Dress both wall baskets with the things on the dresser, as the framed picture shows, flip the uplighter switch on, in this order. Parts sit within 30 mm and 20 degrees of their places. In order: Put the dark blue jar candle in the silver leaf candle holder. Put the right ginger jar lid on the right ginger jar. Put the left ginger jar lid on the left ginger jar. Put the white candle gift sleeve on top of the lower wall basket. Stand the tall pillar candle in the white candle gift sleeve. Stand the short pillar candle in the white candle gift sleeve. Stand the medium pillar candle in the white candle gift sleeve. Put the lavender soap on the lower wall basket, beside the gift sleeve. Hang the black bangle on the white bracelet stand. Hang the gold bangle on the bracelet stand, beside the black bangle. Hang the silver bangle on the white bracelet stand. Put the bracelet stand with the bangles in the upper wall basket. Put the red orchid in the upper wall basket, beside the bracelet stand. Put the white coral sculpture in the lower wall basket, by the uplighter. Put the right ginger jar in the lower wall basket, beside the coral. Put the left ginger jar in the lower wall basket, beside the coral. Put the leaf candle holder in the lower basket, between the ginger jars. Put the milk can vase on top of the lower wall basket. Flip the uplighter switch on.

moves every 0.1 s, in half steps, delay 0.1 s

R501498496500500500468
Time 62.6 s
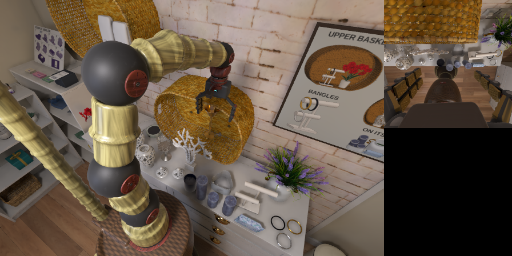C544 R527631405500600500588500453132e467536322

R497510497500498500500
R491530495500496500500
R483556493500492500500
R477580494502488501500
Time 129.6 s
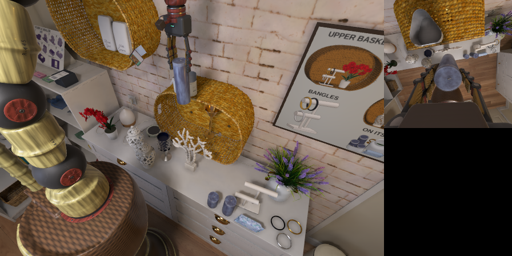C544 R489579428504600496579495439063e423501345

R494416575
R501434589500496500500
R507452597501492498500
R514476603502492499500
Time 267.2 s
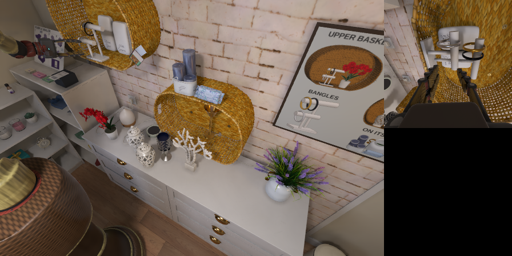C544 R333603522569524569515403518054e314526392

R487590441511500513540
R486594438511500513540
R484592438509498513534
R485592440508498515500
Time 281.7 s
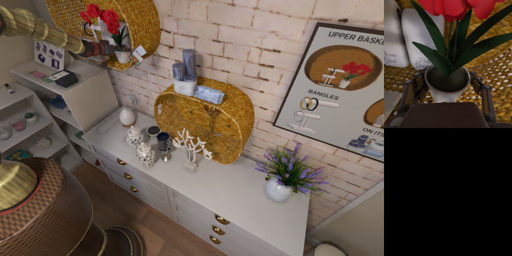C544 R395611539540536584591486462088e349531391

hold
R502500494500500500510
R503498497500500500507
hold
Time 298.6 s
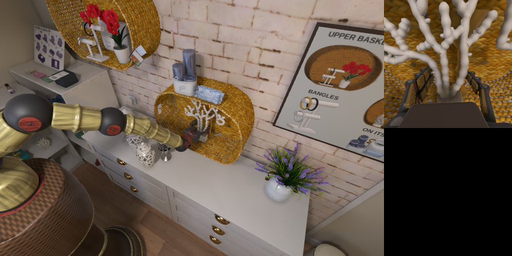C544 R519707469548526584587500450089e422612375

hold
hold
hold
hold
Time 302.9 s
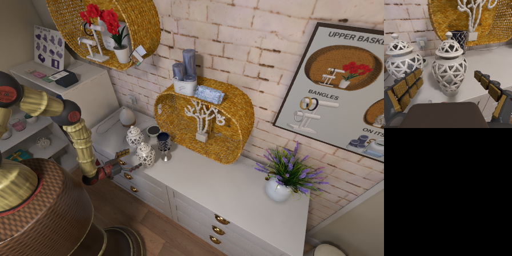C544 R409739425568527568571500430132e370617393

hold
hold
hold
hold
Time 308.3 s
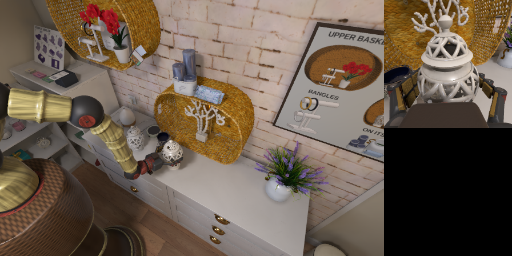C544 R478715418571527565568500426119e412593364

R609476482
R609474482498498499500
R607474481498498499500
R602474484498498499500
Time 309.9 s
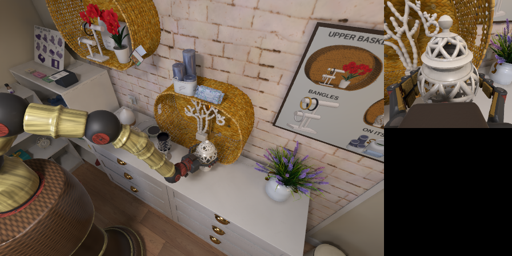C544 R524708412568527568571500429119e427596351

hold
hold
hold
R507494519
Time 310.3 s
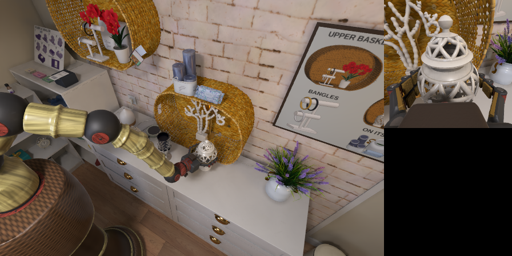C544 R524708412568527568571500429119e427596351

R519494538
R529494560
R536494568
R538496573
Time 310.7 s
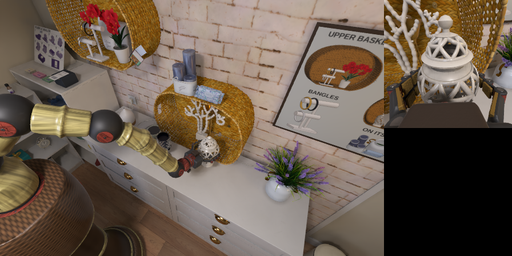C544 R529708421568527568571500429119e428599355

R537494570
R531494560
R524494548
R516498533
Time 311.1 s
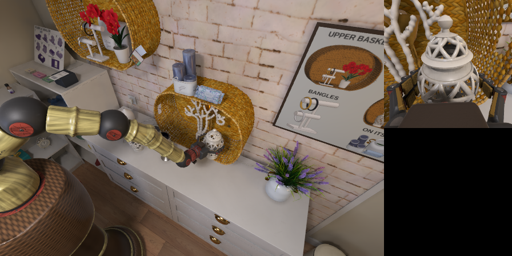C544 R537709435568527568571500429119e429605363

R510500523
R505498512
hold
hold
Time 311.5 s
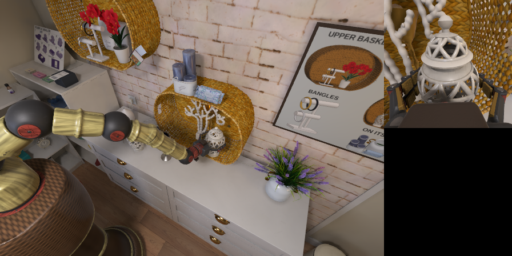C544 R540711440568527568571500429119e429610366

hold
hold
R496494499
R496496499
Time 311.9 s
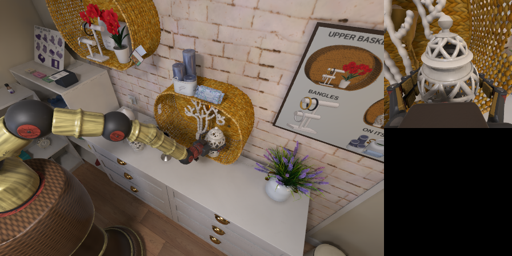C544 R539711440568527568571500429119e429610366

R496498499
R496498499
R496498499
R496498499
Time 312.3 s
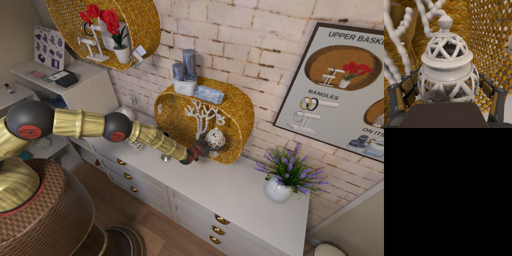C544 R539712440568527568571500429119e430611366

R496500499
R496500499
R496492499
R495492497
hold
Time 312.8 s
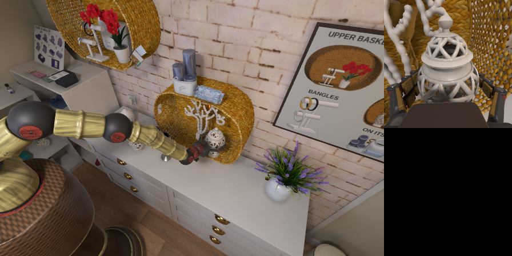C544 R540712440568528568571500429119e430612366

hold
R496492499
hold
R496492499500500500513
R496494499
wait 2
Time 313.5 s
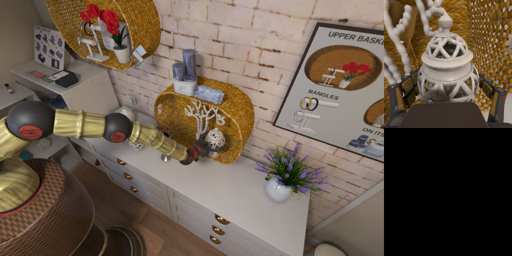C544 R540712440568527568571500429120e430611366

hold
hold
hold
hold
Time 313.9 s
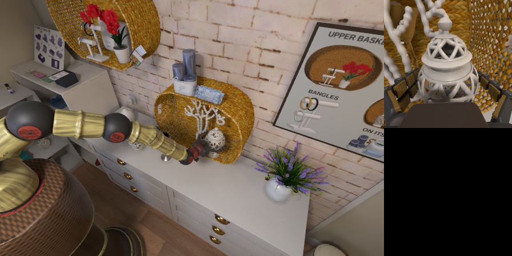C544 R540712440568527568571500429132e430611366

hold
hold
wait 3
R494496498
hold
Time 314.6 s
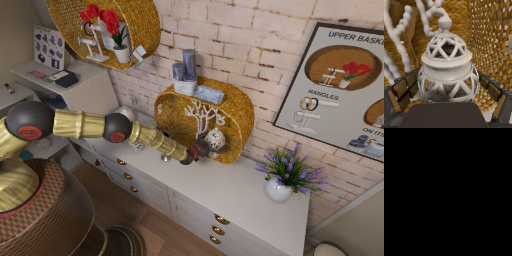C544 R539712440568528568571500429132e430612366

hold
hold
R483488485
R469482471500498500500
R456476457
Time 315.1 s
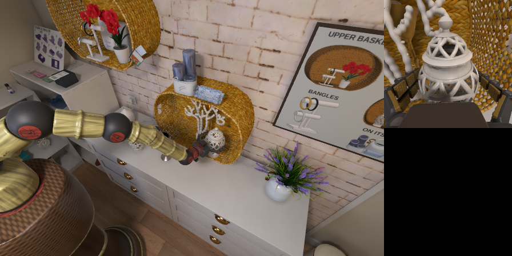C544 R538712439568528568571500429132e429610365

R447476452
R435476458
R423478469
R409482486
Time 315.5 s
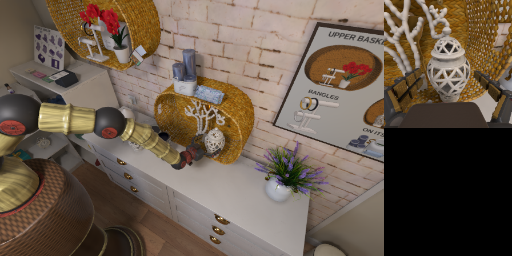C544 R528708430568528568571500430132e427600361

R394484500
R386486509
R383486512500498500500
R381486509
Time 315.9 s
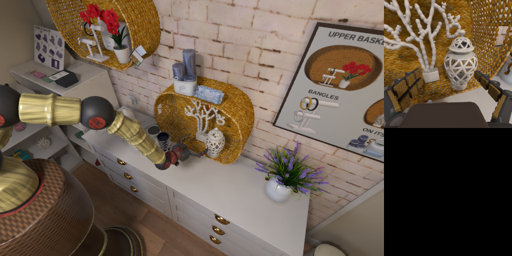C544 R508705428568528568571500430132e420590363

R383486510500496500500
R383490512
R383494512501496498500
R380500513501494498500
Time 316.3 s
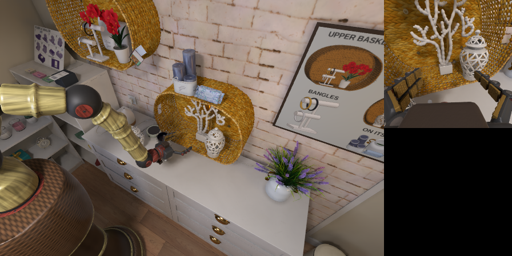C544 R484703430567529569572500430132e411582367

R382504514500494500500
R382508514500494500500
R384510516502494501500
R384518516
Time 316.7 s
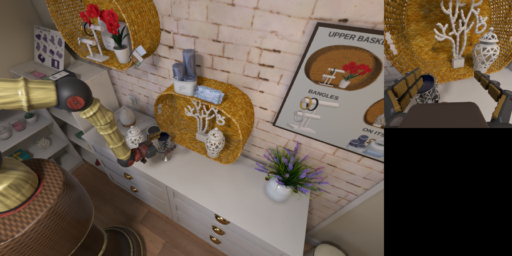C544 R461704432564529571574500433132e402580373

R386522515501496498500
R386528515501494498500
R388532515
R392536516500494500500
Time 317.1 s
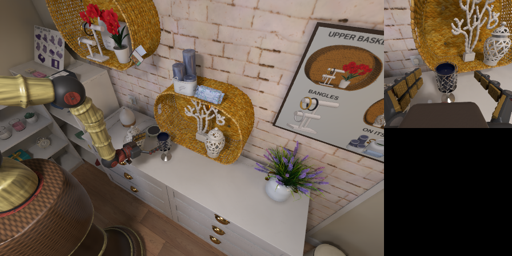C544 R437709436562529573576500435132e391584382

R394538517500492500500
R394540515502492501500
R393540514502492501500
R395542519501492498500
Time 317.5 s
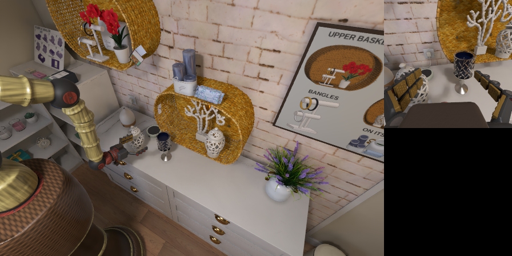C544 R415717439559529575579500438132e378593392

R400544525501494498500
R411550538500494500500
R427554555502492501500
R453554566
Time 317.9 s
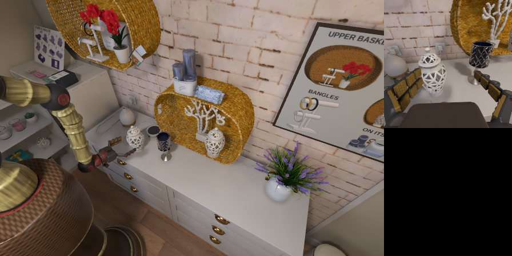C544 R395727444557528578581499441132e359604401

R476550566499496502500
R493534558
R500522539
R502508517
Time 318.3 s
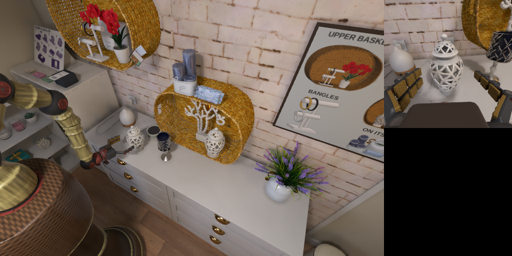C544 R388738458555527579582500443132e351614406

hold
R499498496
hold
R502498501
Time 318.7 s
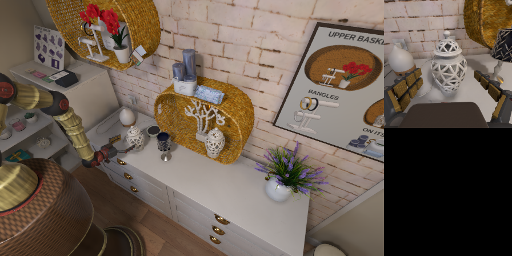C544 R388740461554528579583500444132e351616407

R511500511
R521506522
R529510533
R531512537
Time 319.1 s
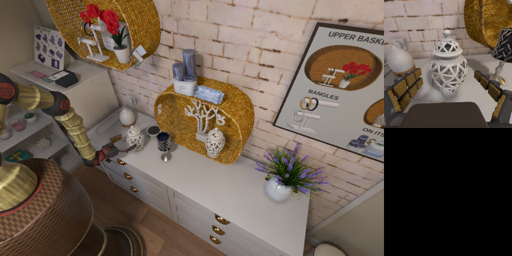C544 R389741463554528579583500444132e352617407

R529510537
R526508534
R525508532
R523508529
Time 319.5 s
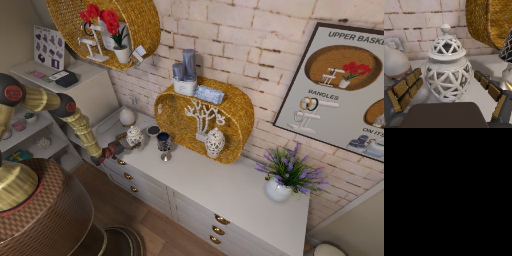C544 R395744472554527580583500444132e356620409

R520506526
R517504521
R511500511
R504498501
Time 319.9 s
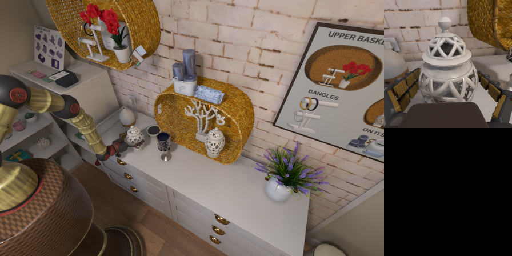C544 R400746478554528580583500444132e359622410

hold
hold
hold
hold
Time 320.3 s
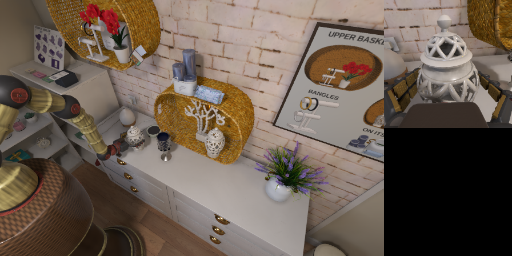C544 R400746478554528580583500444132e359622410

R503498497
R505498497
hold
hold
R501496496
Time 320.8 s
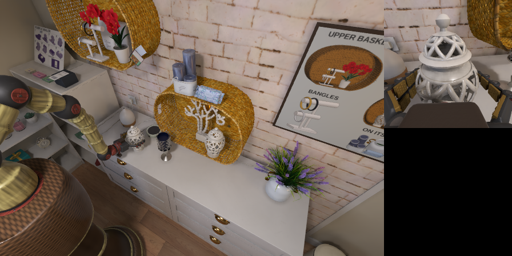C544 R401746478554528580583500444132e360623410

hold
R501496496500500500481
R501496498
hold
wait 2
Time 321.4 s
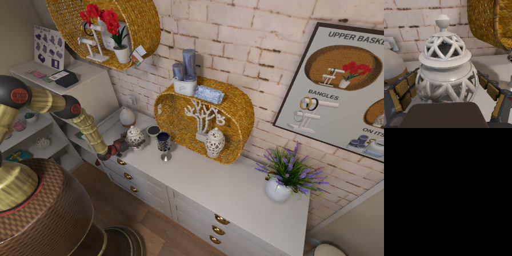C544 R401746478554528580583500444127e360623410

hold
hold
hold
hold
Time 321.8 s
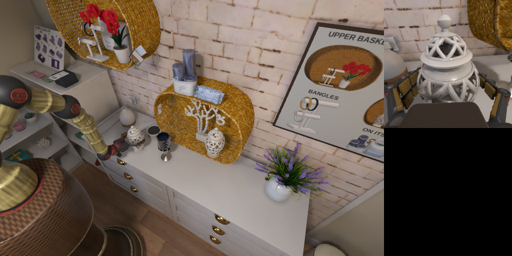C544 R400746478554528580583500444123e360622410

hold
R501476496
R503452495
R505422497
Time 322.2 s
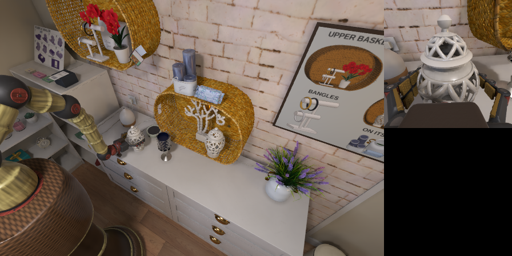C544 R400746478554528579583500444123e360622409

R508408488
R518412472
R533426453
R549442433
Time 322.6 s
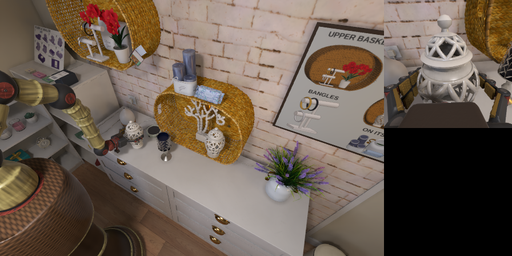C544 R402730475554529579583500444123e361606408

R559450419502502499500
R563454411
R561454411
R561454411501504498500
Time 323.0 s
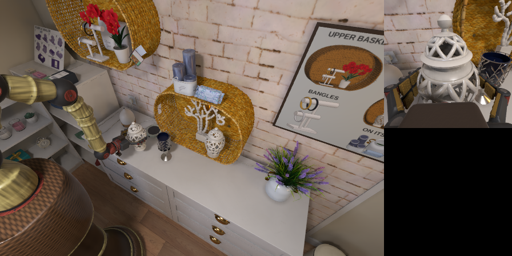C544 R413721460554528579583500444123e373596399

R562454409501506498500
R561454411
R563454411501504498500
R570456415
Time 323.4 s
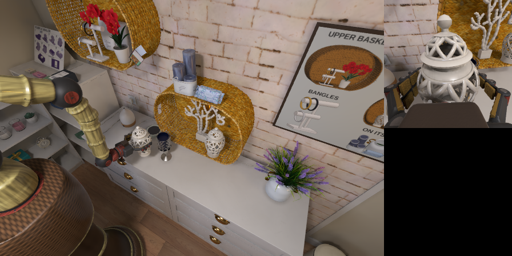C544 R425713442555528578582500442123e386588386

R577460421
R588464435500500500500
R597470449500498500500
R606478475500500500500
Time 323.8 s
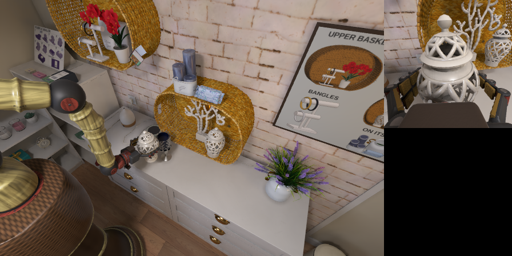C544 R441706426556528578581500442123e399581369

R609488496500506500500
R606498522
R597504541498502499500
R584510550498498499500
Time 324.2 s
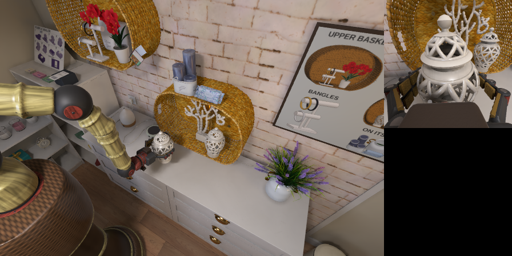C544 R464704425557528578581501441123e408581362

R572510548
R550508538500498500500
R531502529500498500500
R510498515
